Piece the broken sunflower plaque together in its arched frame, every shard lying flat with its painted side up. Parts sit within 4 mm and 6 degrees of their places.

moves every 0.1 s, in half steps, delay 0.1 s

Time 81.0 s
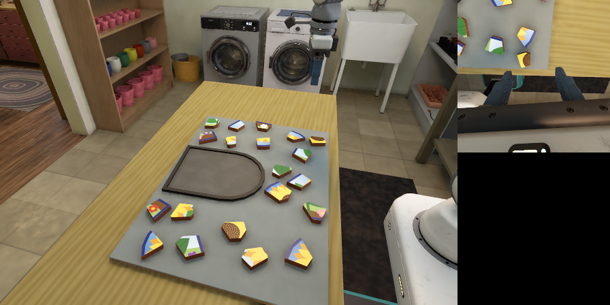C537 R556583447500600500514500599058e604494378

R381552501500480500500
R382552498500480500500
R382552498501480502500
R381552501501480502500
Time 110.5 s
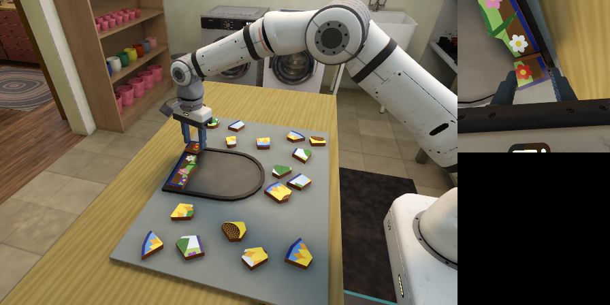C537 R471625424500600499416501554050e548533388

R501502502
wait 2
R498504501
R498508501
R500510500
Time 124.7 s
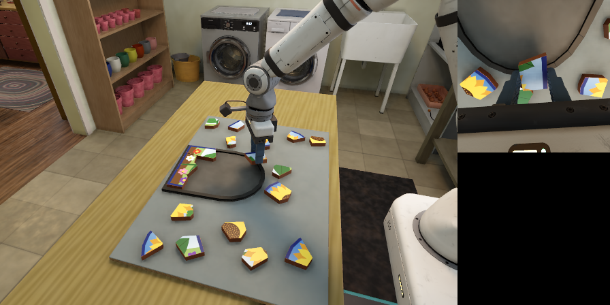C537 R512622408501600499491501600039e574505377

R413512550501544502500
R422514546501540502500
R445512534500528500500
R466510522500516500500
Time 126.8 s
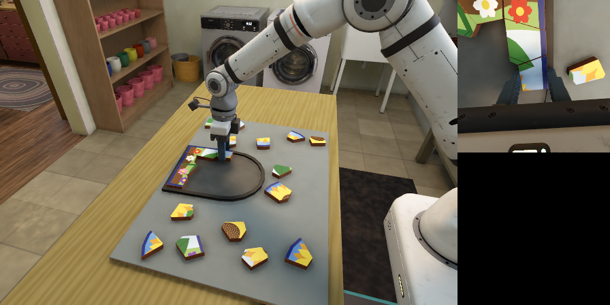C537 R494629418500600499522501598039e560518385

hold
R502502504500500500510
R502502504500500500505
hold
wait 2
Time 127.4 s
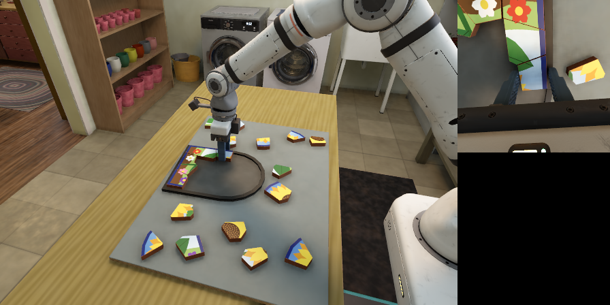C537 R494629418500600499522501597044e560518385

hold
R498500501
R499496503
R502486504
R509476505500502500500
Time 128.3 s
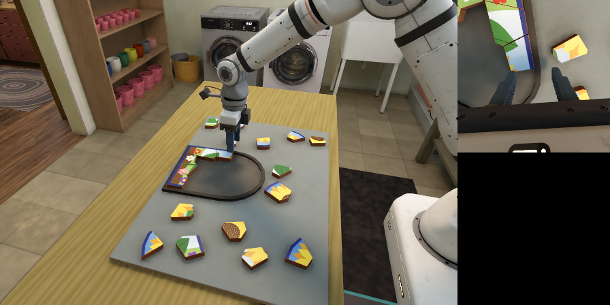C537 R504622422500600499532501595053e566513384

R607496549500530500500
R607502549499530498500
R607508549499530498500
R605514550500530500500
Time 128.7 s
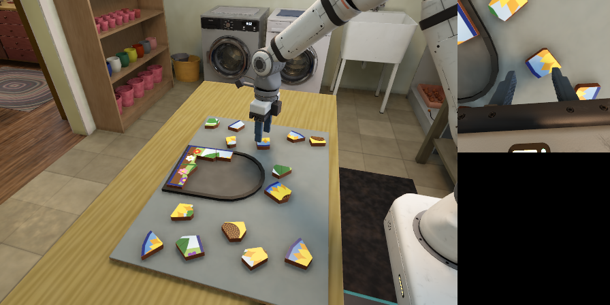C537 R526621432500600499552501585053e579507387

R602520547500530500500
R594524544499528498500
R576524535499522498500
R551522524499514498500
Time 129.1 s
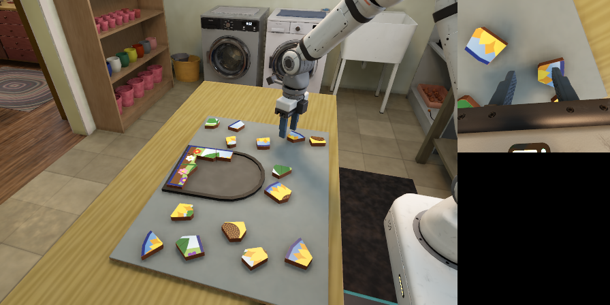C537 R548625442499600499570501572053e589505393

R527516514502508499500
hold
hold
R501502502
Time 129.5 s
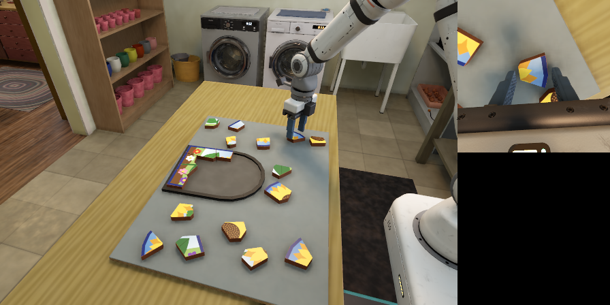C537 R552627443500600500572501569053e590505394

hold
R500508504
R498518505497500499500
R497522504
R499516503
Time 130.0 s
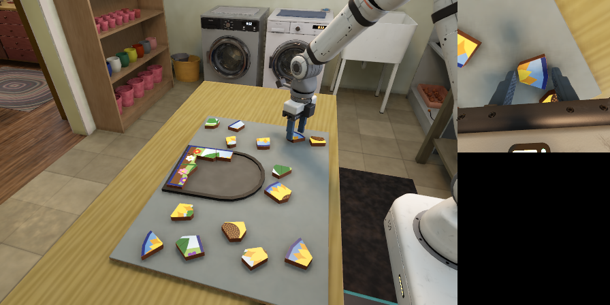C537 R552629443500600499572501569053e590506395

R499508503500500500489
hold
hold
hold
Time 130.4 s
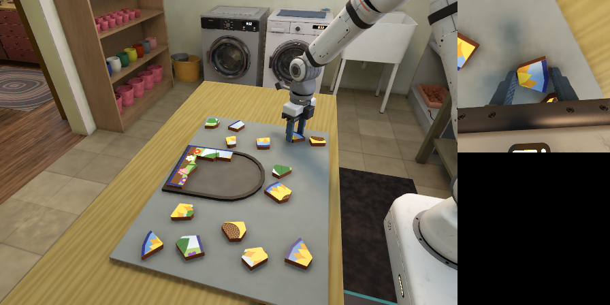C537 R552630444500600499572501569047e589507396

hold
R501502502500500500496
R501496502
R501488502
R496480502
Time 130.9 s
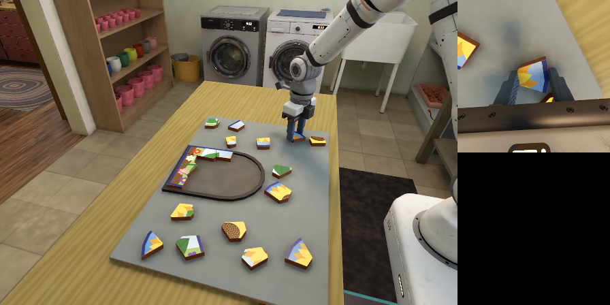C537 R552630443500600499572501569044e589507396

R493474499500498500500
R468472484500492500500
R432476459500484500500
R403484440500480500500
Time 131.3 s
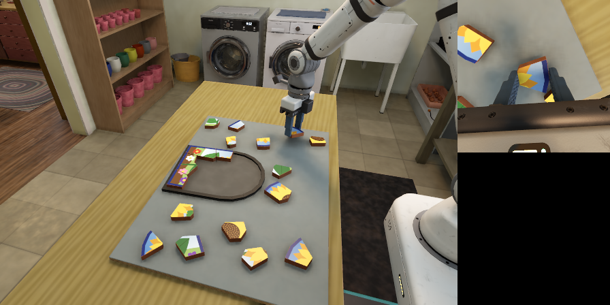C537 R545623439500600499568501573044e588504391

R394490435500478500500
R394494435498476501500
R394502435498476501500
R397510436498478501500
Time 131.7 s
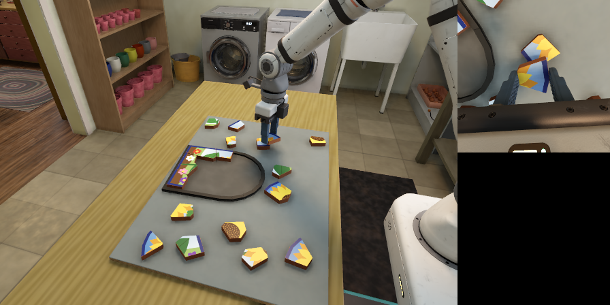C537 R525621427501600499557500582044e581505386

R404514441498480501500
R423514454498482501500
R449514471501488502500
R473510486501494502500
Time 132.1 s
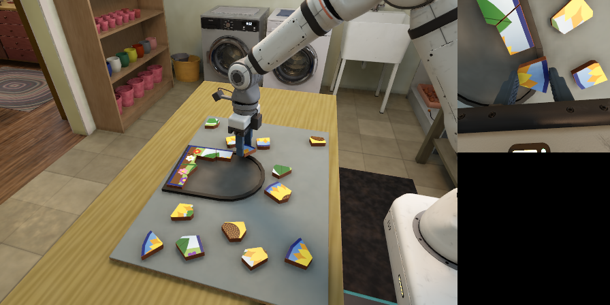C537 R507624415501600499545501589044e571509381

R491506495
hold
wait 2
R500504504
R500508504
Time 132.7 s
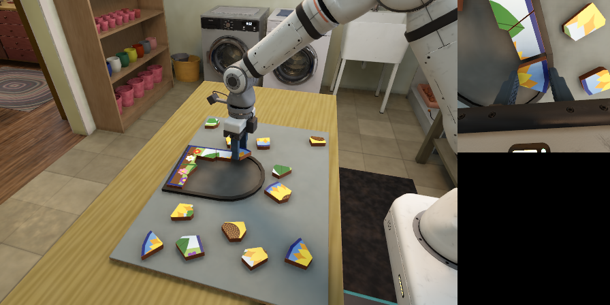C537 R505625413500600499543501590044e569510381

R499510503
R501512502
R500512500
R498512501
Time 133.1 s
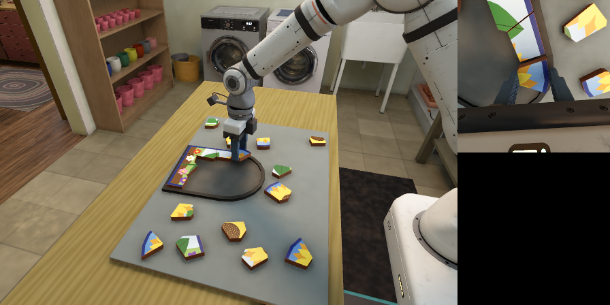C537 R505626414500600499543501590044e568510381

R496512500
R498510501
R499510503
R501510506
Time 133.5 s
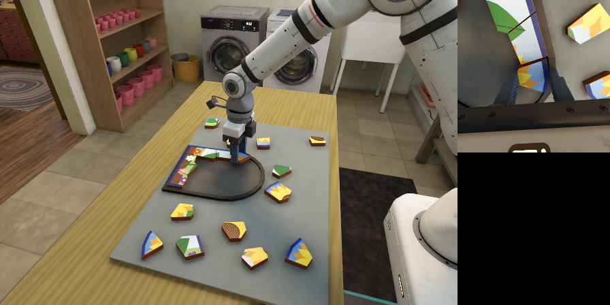C537 R505628413500600499543500590044e567511381

R501508506
R501506506
hold
hold
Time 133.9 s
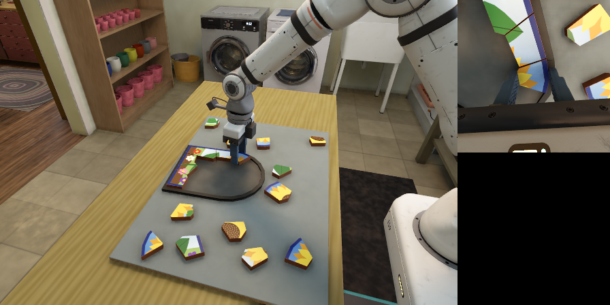C537 R505629414500600499543501590044e566512382

hold
R501502502500500500510
R501502502500500500506
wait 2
R501500502
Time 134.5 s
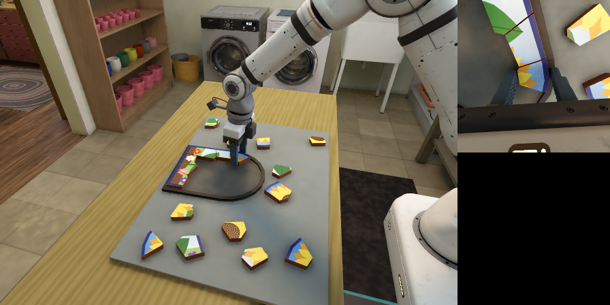C537 R505629414500600499544501590050e566512382

R501496502
R500486500
R497474495500502500500
R487470468500506500509
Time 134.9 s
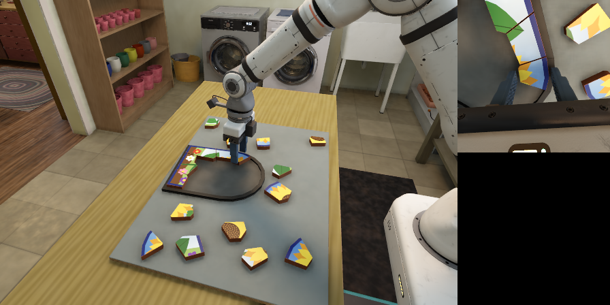C537 R504626413500600499544501590050e568510381

R471474430500514500500
R462482401499518498500
R459488389500520500500
R459494389500520500500
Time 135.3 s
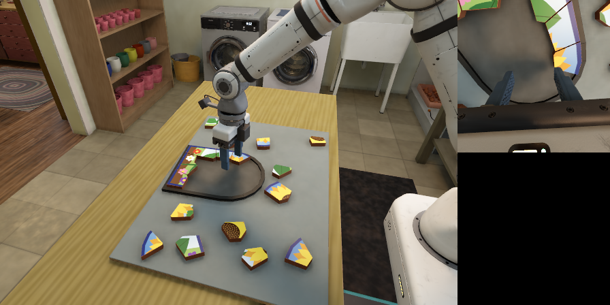C537 R499622397501600500553500585059e568508374

R459498389498522501500
R457502390498522501500
R457506390498520501500
R458510387498520501500
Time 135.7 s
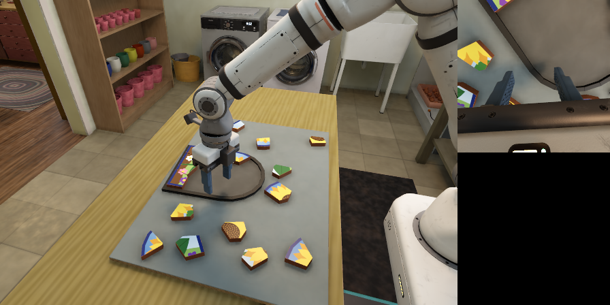C537 R490621374500600500565500576059e565507363

R458516387498520501500
R461520393500520500500
R465522402500518500500
R471520421498514501500
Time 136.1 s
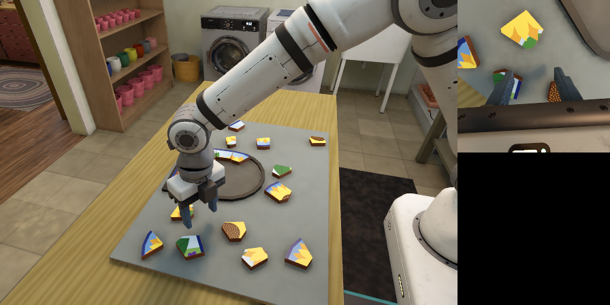C537 R481624350501600500576499565059e559510353

R481518449498510501500
R488514475
hold
hold
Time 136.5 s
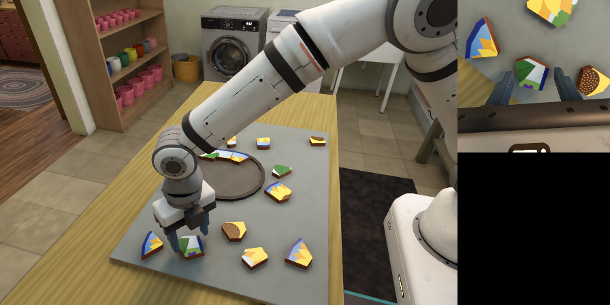C537 R477627340501600500579500561059e554513347

hold
hold
R502514504499502498500
R502522504
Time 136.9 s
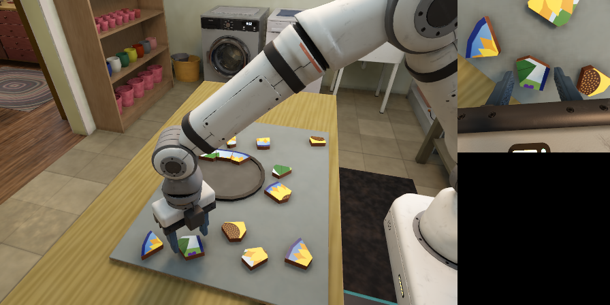C537 R478628340501600500580500560059e554514347

R501520502
R501510502500500500488
R501504502
hold
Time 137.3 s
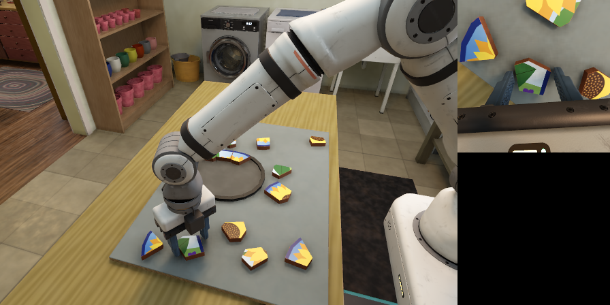C537 R478630340501600500580499560058e553515347

hold
hold
hold
R502500504498500501496
R502494504
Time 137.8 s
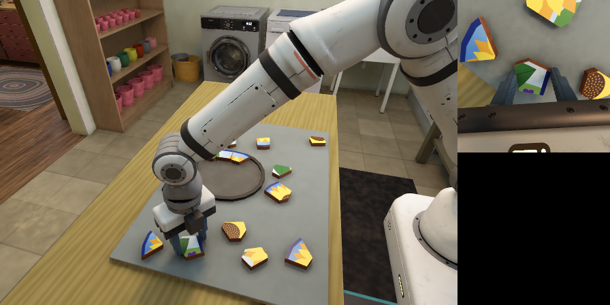C537 R477630340501600500580499560050e553515347

R502484504
R500476504500504500500
R501472513500514500500
R501472535500544500500
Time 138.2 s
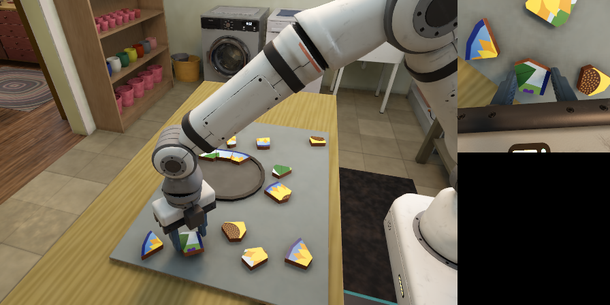C537 R477626340501600499581500558050e554513347

R499478558500574500500
R498486572500588500500
R499492573500592500500
R501496572500594500500
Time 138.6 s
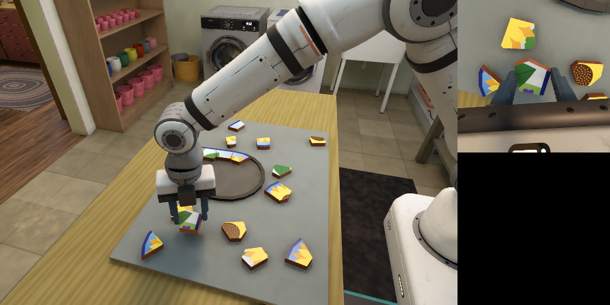C537 R477622354500600499600500501050e556512353

R501500572500594500500
R498504572500594500500
R498506572500594500500
R500508571500594500500
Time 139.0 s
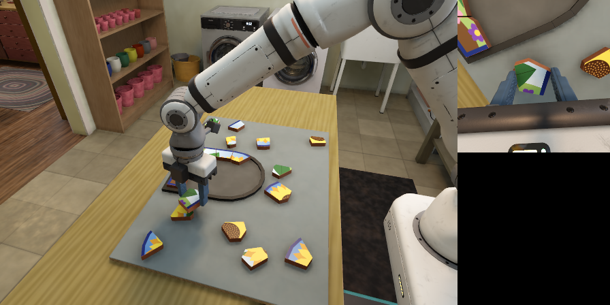C537 R477622368500600499577499437050e556513360

R500510571500592500500
R498512567500586500500
R499512560500578500500
R499510545500556500500
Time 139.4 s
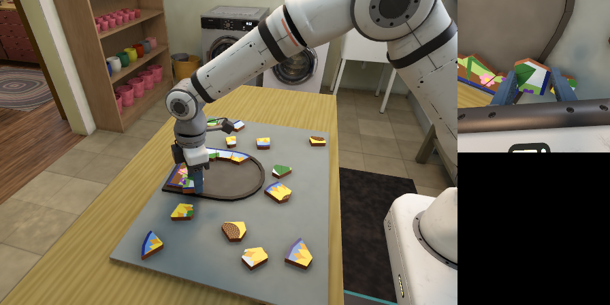C537 R476623381500600499531499405050e555515365

R500510529502534499500
R501508513502516499500
hold
R501500502
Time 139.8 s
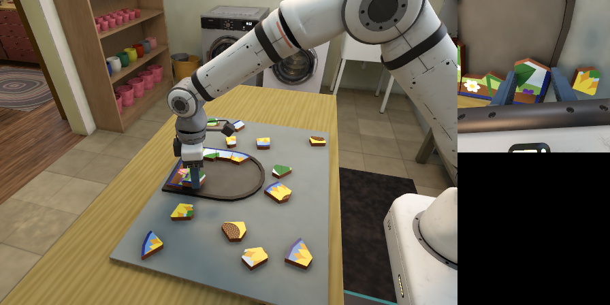C537 R476625385500600500509500400050e554517368

hold
hold
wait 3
R503502501
hold
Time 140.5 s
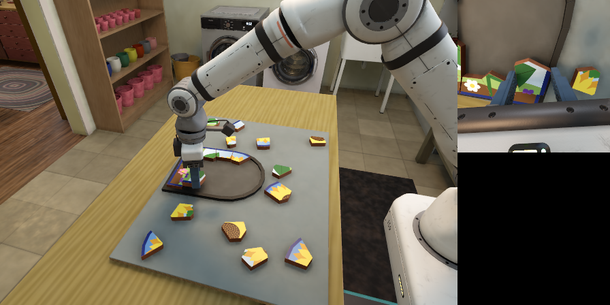C537 R476625385500600500509500400050e554517368

hold
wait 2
R501506502498502501500
R501510502
R502512504
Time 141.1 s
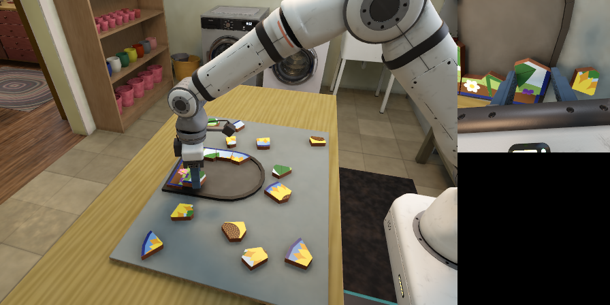C537 R476625385500600499509499400050e553517368

R502512504
R500512504
R500510504
R499510503
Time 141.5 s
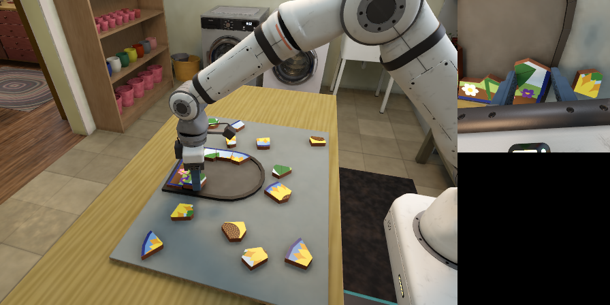C537 R476627385500600499508499400050e553518369

R498510501
R497512499
R497510499
hold
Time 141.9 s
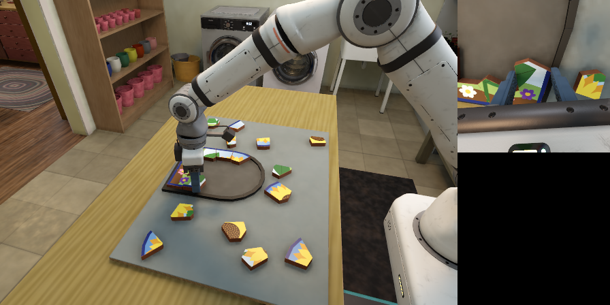C537 R476629385500600499508499400050e552519369

hold
hold
R501502502500500500510
R501502502500500500505
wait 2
